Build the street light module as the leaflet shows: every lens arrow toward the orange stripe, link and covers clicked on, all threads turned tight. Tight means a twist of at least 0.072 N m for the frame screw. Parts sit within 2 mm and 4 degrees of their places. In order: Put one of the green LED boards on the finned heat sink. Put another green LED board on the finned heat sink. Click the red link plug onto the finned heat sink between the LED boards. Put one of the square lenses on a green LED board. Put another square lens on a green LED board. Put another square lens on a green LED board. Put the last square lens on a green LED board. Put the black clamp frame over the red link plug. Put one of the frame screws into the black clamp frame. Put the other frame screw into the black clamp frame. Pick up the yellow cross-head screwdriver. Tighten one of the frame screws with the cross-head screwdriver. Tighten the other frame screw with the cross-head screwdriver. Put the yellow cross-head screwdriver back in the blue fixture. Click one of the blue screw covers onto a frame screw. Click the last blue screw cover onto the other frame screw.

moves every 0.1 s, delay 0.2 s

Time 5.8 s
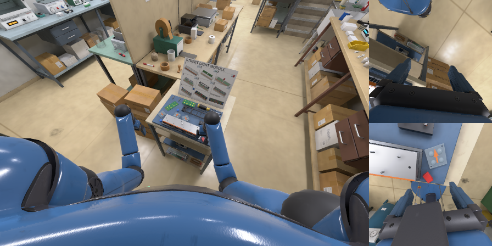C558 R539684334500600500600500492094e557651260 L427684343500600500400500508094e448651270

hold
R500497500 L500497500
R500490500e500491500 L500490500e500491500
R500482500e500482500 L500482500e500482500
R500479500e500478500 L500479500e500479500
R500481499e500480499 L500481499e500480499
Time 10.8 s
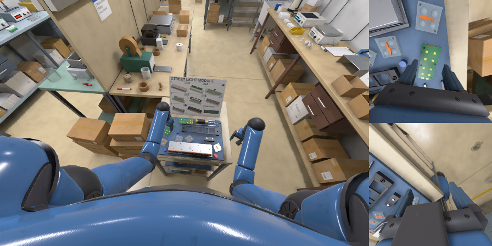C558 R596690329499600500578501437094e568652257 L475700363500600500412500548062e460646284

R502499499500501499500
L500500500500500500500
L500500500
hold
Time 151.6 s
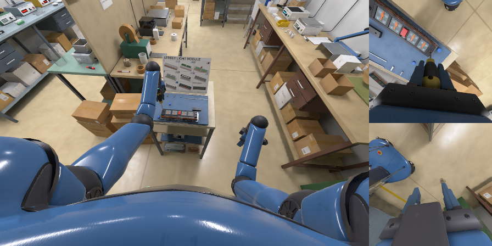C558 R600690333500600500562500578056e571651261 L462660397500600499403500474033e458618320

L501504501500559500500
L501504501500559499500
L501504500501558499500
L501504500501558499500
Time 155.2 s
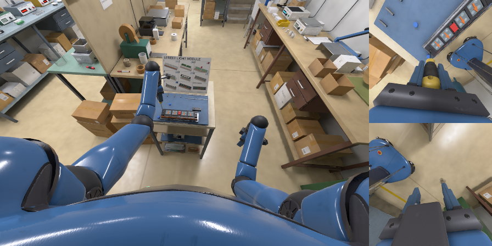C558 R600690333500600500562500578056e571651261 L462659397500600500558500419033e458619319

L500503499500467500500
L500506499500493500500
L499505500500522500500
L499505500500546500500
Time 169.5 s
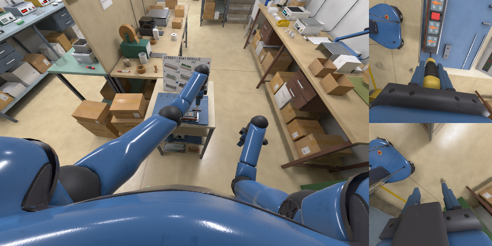C558 R600690333500600500562500578056e571651261 L528660392500600500523500597030e491604320

L500503500500534500500
L500503500501513500500
hold
hold
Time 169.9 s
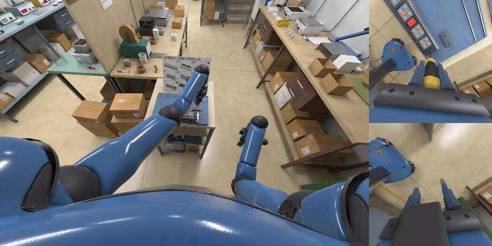C558 R600690333500600500562500578056e571651261 L528660391500600500575500566030e491603321

L500499500
L500496500500496499500
L500495501500476499500
L500497501500454500500
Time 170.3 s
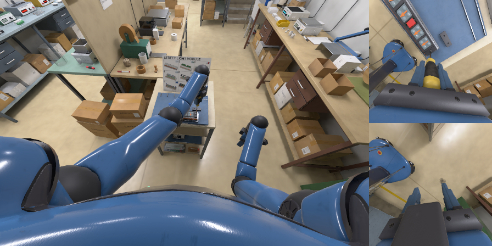C558 R600690333500600500562500578056e571651261 L528659391500600501576499565030e491604320

L500498500500445500500
L501498499500443500500
L501499500500443500500
L500500501500443500500
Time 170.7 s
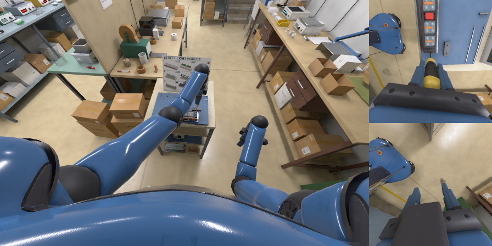C558 R600690333500600500562500578056e571651261 L528658391500600501517499599030e491604320

L500500501500442499500
L500500500500442499500
L499500500500443500500
L499499500500443500500
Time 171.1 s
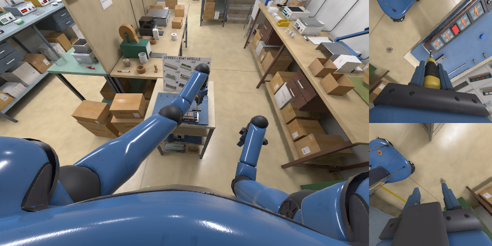C558 R600690333500600500562500578056e571651261 L528658392500600501434499575030e491603320

L499499500500443500500
L499499500500443500500
L499499500501442500500
L499499500501442499500
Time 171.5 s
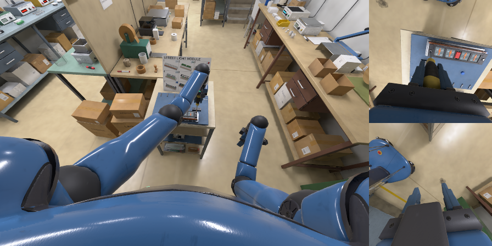C558 R600690333500600500562500578056e571651261 L528659392499600500400499498030e492602321

L499500500500443499500
L499500499500443500500
L499499499500443500500
L500499499500443499500
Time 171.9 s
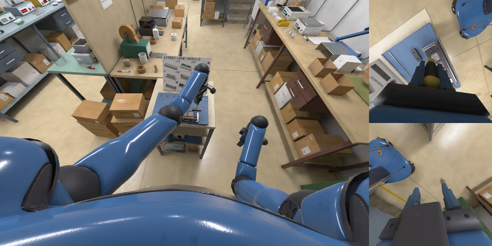C558 R600690333500600500562500578056e571651261 L527659392499600500438500421030e491603321

L500499499500443499500
L499500499500443500500
L499500499500442500500
L500500499500446500500
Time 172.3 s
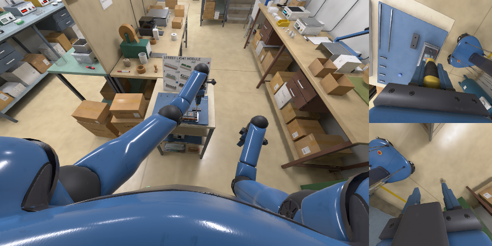C558 R600690333500600500562500578056e571651261 L527658392500600500521500402030e491603320

L500503499500467500500
L500506499500493500500
L500504500500523500500
L500503501501546500500
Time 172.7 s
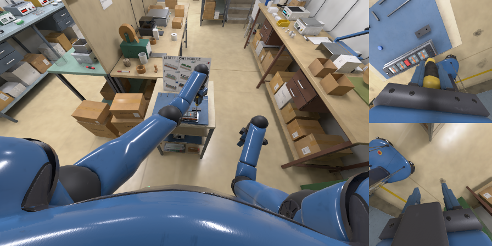C558 R600690333500600500562500578056e571651261 L527659391500600500574500433030e491604320

L500503501500556501500
L500503501500558501500
L500503501500559500500
L500503501500559500500
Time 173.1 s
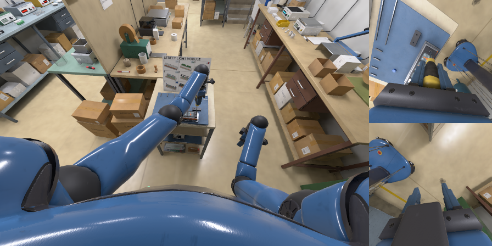C558 R600690333500600500562500578056e571651261 L527660392499600500515500401030e491603321

L500503501500558500500
L500503501500558500500
L500503501500559500500
L501503501500559500500
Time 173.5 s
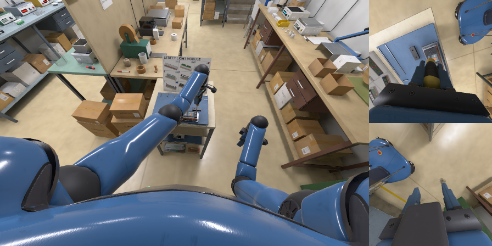C558 R600690333500600500562500578056e571651261 L527660392499600500434500425030e491602321

L501503500501558500500
L501503500501558500500
L501503500500558500500
L501503500500558500500
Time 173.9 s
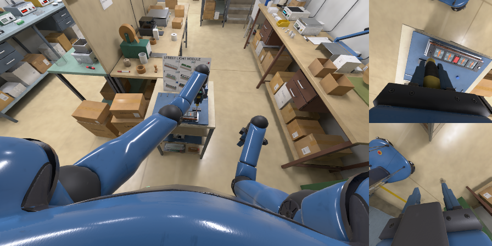C558 R600690333500600500562500578056e571651261 L528660392499600500400499504030e491603321

L501503500500559500500
L500503500500559500500
L500503500500558500500
L500503500501558500500
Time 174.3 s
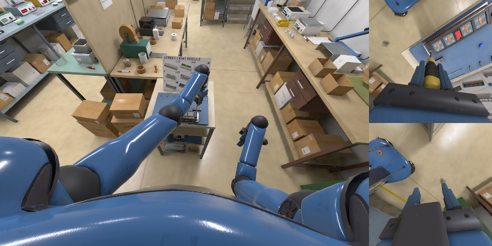C558 R600690333500600500562500578056e571651261 L528660392500600500440499580030e492603321

L500503499501559500500
L500503500500559500500
L500503500500558500500
L500503500500554500500
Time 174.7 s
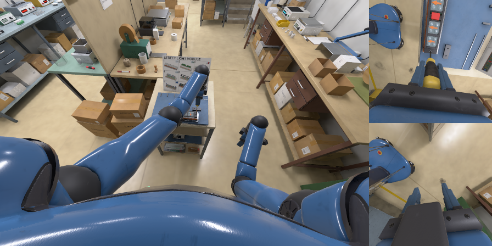C558 R600690333500600500562500578056e571651261 L528660392500600501523499597030e491604320

L500503500500534500500
L500503500500512500500
hold
hold
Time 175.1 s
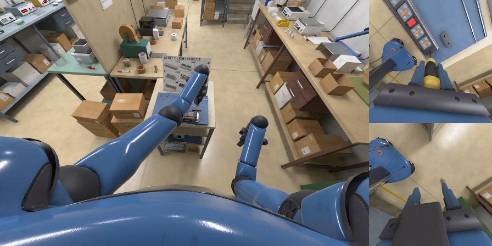C558 R600690333500600500562500578056e571651261 L528660391500600500575500566030e491604320

L500499500
L500496500500497500500
L500495500500476500500
L501497500501454500500
L501499500501445500500
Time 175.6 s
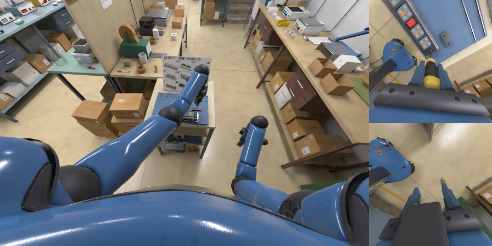C558 R600690333500600500562500578056e571651261 L527659391500600500574500567030e491604320

L500499500500443499500
L500499500500443499500
L500499501500443500500
L500499501500443500500
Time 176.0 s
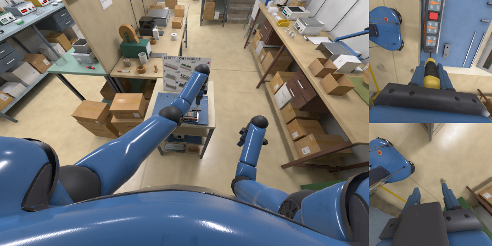C558 R600690333500600500562500578056e571651261 L528659392500600501506499600030e491604320

L500499501500443500500
L499500500500442499500
L499499500500442499500
L499500499500443500500
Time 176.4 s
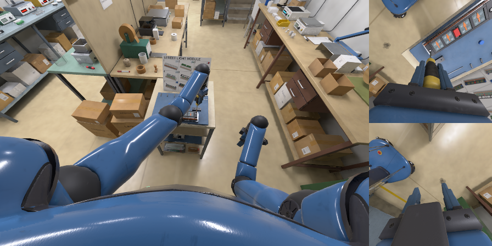C558 R600690333500600500562500578056e571651261 L528659392499600501427499568030e492603320

L499500500500443500500
L499499500500443500500
L499499500500443500500
L499499500501443499500
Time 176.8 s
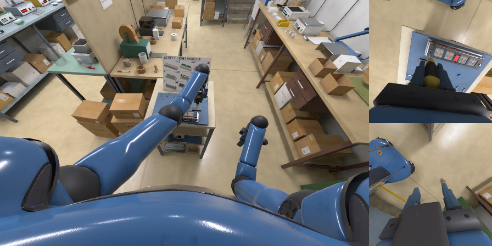C558 R600690333500600500562500578056e571651261 L527659392499600500401499487030e492602321

L499499499501442499500
L499499499500442500500
L500500499500443500500
L500500499500443500500
